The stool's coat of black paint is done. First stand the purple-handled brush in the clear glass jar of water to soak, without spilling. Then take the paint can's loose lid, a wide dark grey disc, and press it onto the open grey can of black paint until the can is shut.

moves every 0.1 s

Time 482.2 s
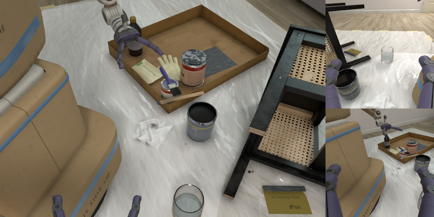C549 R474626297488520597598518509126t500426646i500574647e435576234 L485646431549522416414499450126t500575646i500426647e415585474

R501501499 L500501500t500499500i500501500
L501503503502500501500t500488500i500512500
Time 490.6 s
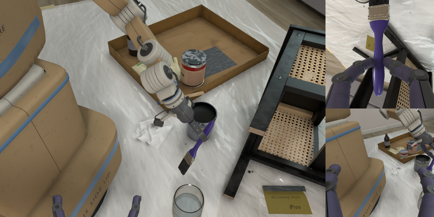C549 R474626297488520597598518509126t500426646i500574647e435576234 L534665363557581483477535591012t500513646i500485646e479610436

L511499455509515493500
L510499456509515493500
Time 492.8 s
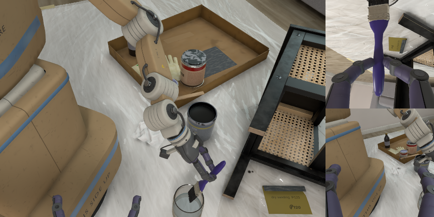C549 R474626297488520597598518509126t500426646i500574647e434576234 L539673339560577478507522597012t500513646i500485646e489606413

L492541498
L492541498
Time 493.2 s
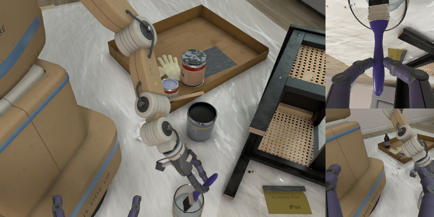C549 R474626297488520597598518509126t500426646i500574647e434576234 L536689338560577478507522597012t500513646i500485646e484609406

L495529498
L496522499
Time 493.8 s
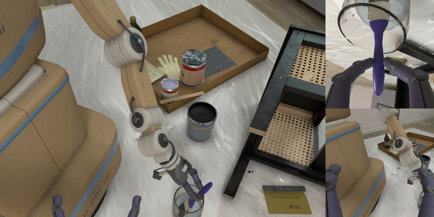C549 R474626297488520597598518509126t500426646i500574647e434576234 L534700337560577478507522597012t500513646i500485646e479612398

hold
L500502500
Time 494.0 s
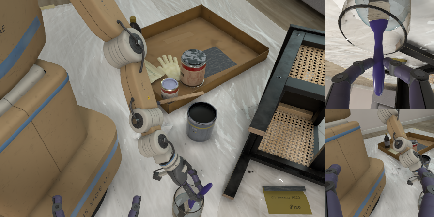C549 R474626297488520597598518509126t500426646i500574647e434576234 L534700337560577478507522597012t500513646i500485646e479612397

hold
Lt500489495i500519492
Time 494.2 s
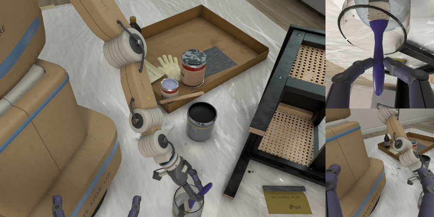C549 R474626297488520597598518509126t500426646i500574647e434576234 L534700337560577478507522597012t500513646i500485646e479612397

Lt500496499i500507498
Lt500501500i500499500
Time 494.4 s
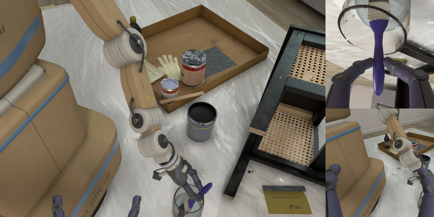C549 R474626297488520597598518509126t500426646i500574647e434576234 L534700337560577478507522597012t500513646i500484646e479612397

Lt500503500i500497500
Lt500504500i500495500
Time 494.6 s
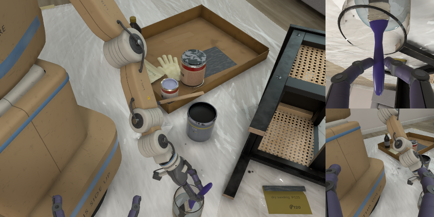C549 R474626297488520597598518509126t500426646i500574647e434576234 L534700337560577478507522597016t500515646i500483647e479612397

Lt500519499i500483499
Lt500528500i500473500
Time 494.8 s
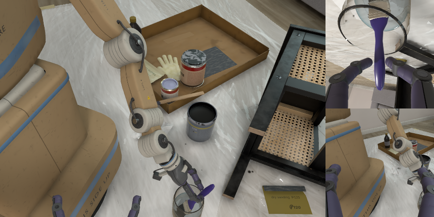C549 R474626297488520597598518509126t500426646i500574647e434576234 L534700337560577478507522597027t500521646i500478647e479612397

Lt500534500i500466500
Lt500536500i500463500
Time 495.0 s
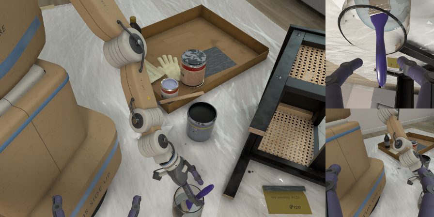C549 R474626297488520597598518509126t500426646i500574647e434576234 L534700337560577478507522597069t500543647i500458647e479612397

Lt500529500i500470500
Lt500520499i500480499
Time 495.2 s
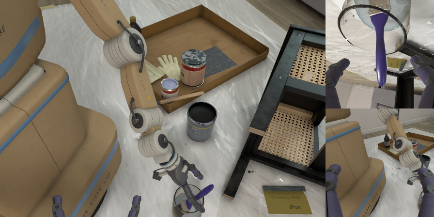C549 R474626297488520597598518509126t500426646i500574647e434576234 L534700337560577478507522597114t500566647i500435648e479612397

Lt500508499
Lt500504500
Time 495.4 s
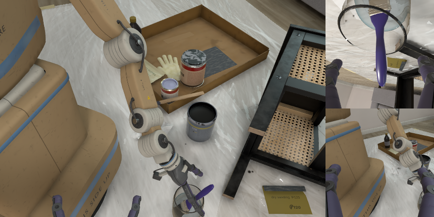C549 R474626297488520597598518509126t500426646i500574647e434576234 L534700337560577478507522597126t500574646i500426647e479612397

Lt500501500
hold
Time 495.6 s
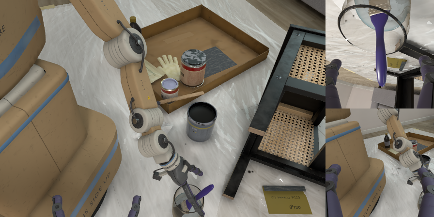C549 R474626297488520597598518509126t500426646i500574647e434576234 L534700337560577478507522597126t500575646i500426647e479612397

hold
hold
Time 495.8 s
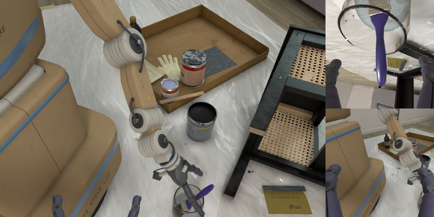C549 R474626297488520597598518509126t500426646i500574647e434576234 L534700337560577478507522597126t500574646i500426647e479612397

L500501500
hold
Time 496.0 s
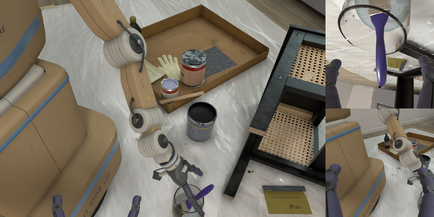C549 R474626297488520597598518509126t500426646i500574647e434576234 L534700337560577478507522597126t500574646i500426647e479612397

hold
L499501500
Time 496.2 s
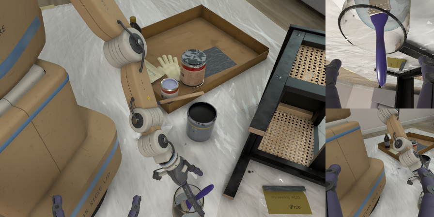C549 R474626297488520597598518509126t500426646i500574647e434576234 L534700337560577478507522597126t500574646i500426647e479612398

L497498501
L495493502
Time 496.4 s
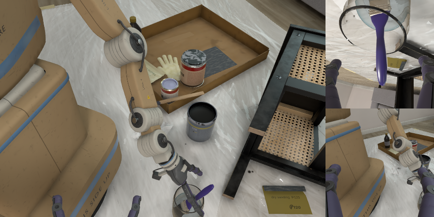C549 R474626297488520597598518509126t500426646i500574647e434576234 L533700337560577478507522597126t500574646i500426647e479612399

L491486504
L487479505e511496527
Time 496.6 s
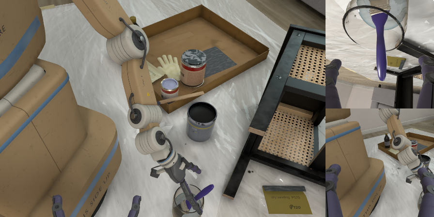C549 R474626297488520597598518509126t500426646i500574647e434576234 L531696338560577478507522597126t500574646i500426647e480612403

L485472506
L485466506
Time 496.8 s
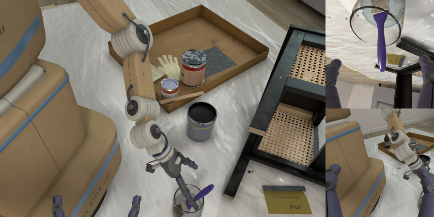C549 R474626297488520597598518509126t500426646i500574647e434576234 L528690339560577478507522597126t500574646i500426647e483611409

L487463507
L490460510500499500500
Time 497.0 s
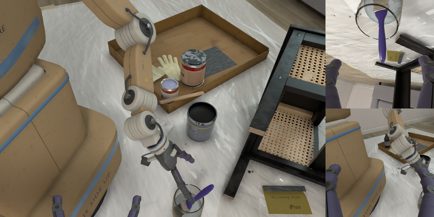C549 R474626297488520597598518509126t500426646i500574647e434576234 L525682341560577478507522597126t500574646i500426647e485610415

L494466519500497500500
L498475530501496500500
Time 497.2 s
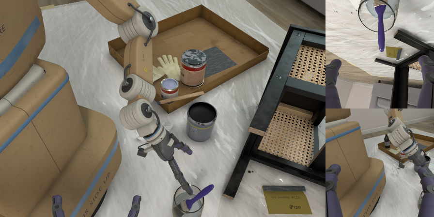C549 R474626297488520597598518509126t500426646i500574647e435576234 L523675344560577478506523597126t500574646i500426647e486608420

L501488543502494500500
L503498551503492500500
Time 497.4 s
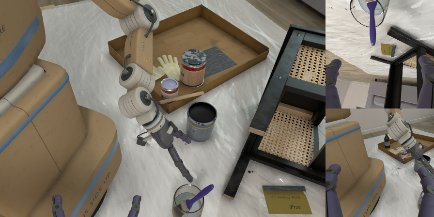C549 R474626297488520597598518509126t500426646i500574647e435576234 L523671352561577481502522598126t500574646i500426647e487606428

L504503556503491500500
L505503556503491501500
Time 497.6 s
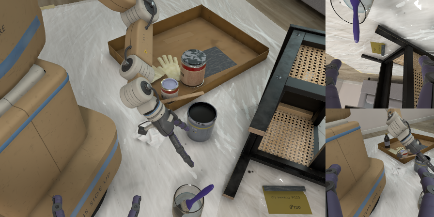C549 R474626297488520597598518509126t500426646i500574647e434576234 L523671364562577487496520598126t500574646i500426647e487604435

L505504557503491501500
L505504556503491500500
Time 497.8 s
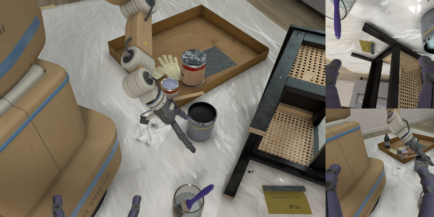C549 R474626297488520597598518509126t500426646i500574647e434576234 L524672376562578492490518598126t500574646i500426647e485602443

L505504556503491500500e497481532
L505503556503491500500
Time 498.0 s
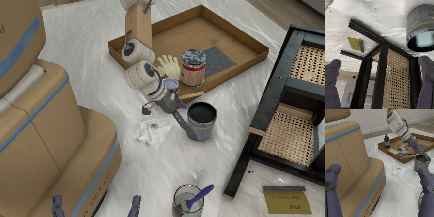C549 R474626297488520597598518509126t500426646i500574647e434576234 L525672388562578498484516597126t500574646i500426647e484598450

L505503556503492500500
L505504556503492501500
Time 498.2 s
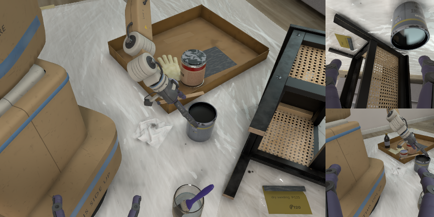C549 R474626297488520597598518509126t500426646i500574647e434576234 L526673400562578503478514596126t500574646i500426647e482594456

L505504556502491501500
L505503556502491501500
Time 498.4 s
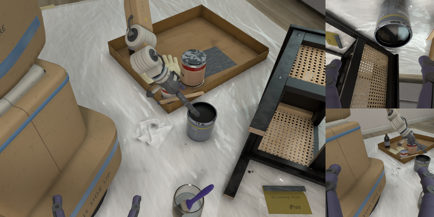C549 R474626297488520597598518509126t500426646i500574647e434576234 L527673412561579508472512595126t500574646i500426647e479590462

L505503556503491500500
L504504555503491500500
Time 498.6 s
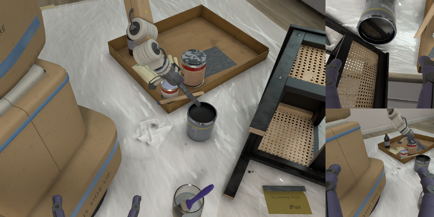C549 R474626297488520597598518509126t500426646i500574647e434576234 L527674424560579513466511593126t500574646i500426647e477586467

L505506557503491500500
L505507557503492501500
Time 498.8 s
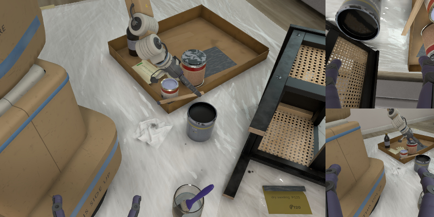C549 R474626297488520597598518509126t500426646i500574647e435576234 L528675436559578518460509591126t500574646i500426647e475583470

L505507557503492501500
L504507557503491501500
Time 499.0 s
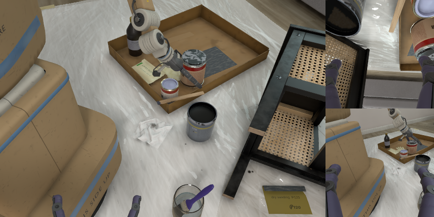C549 R474626297488520597598518509126t500426646i500574647e435576234 L529676447558578523455507589126t500574646i500426647e474579473

L504507557503491501500
L504508556503491501500
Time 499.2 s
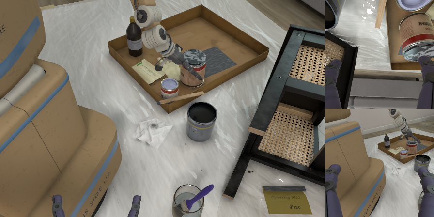C549 R474626297488520597598518509126t500426646i500574647e435576234 L530677460556578528449505586126t500574646i500426647e473577474

L504508555502491500500e500493503
L505507556503491500500
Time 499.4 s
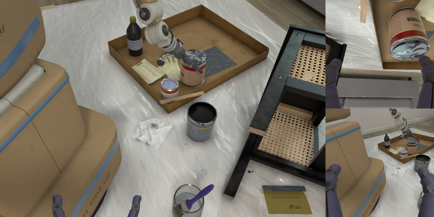C549 R474626297488520597598518509126t500426646i500574647e435576234 L530679471554578533444504583126t500574646i500426647e473576475

L505507553503492501500
L503507546502493501500
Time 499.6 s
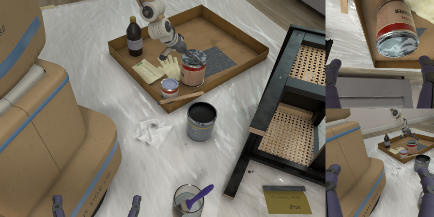C549 R474626297488520597598518508126t500426646i500574647e434576234 L531680483551577538439502579126t500574646i500426647e473576475

L502505535502495501500
L502503524501496500500
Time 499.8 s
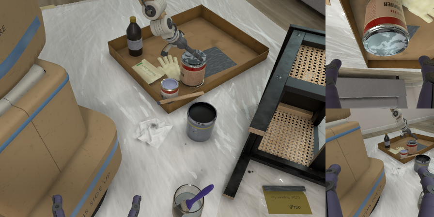C549 R474626297488520597598518508126t500426646i500574647e434576234 L532681491549577540436501577126t500574646i500426647e473576475

L501502511501498500500
L501501504
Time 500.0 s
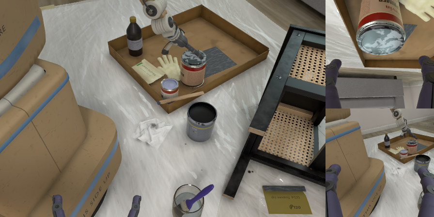C549 R474626297488520597598518508126t500426646i500574647e434576234 L532682494549577541435501576126t500574646i500426647e473577475

hold
hold
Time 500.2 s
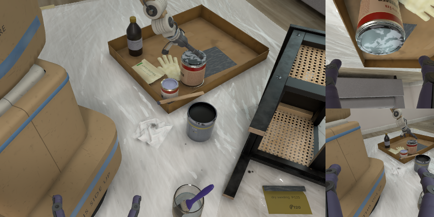C549 R474626297488520597598518509126t500426646i500574647e434576234 L532682494549577542435501576126t500574646i500426647e473577475

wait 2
L500500499
hold
L500500499
hold
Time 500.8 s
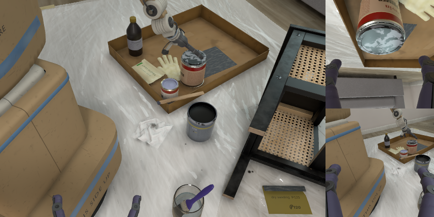C549 R474626297488520597598518509126t500426646i500574647e435576234 L532681494549577542435500576126t500574646i500426647e473577475

hold
hold
L503506502t500498500i500503501
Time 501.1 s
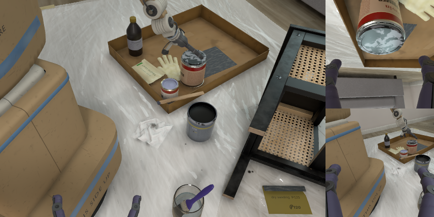C549 R474626297488520597598518509126t500426646i500574647e434576234 L532681494549577542435500576126t500574646i500426647e473577475

L506513505t500492503i500512504
L510523509t500498501i500504502
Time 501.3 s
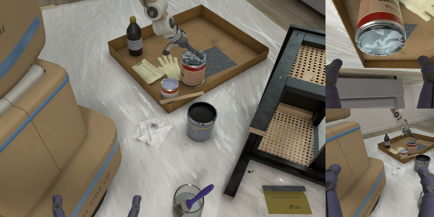C549 R474626297488520597598518509126t500426646i500574647e434576234 L533684495549577542435500576126t500572647i500429648e473579473

L512528512500499500500t500492502i500512503
L512527511t500501499i500499499
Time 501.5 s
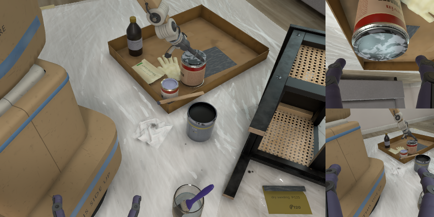C549 R474626297488520597598518508126t500426646i500574647e434576234 L535689497549577542434501575119t500569648i500434649e474586469

L510523509t500494501i500510502
L507515506501500500500t500504498i500493497
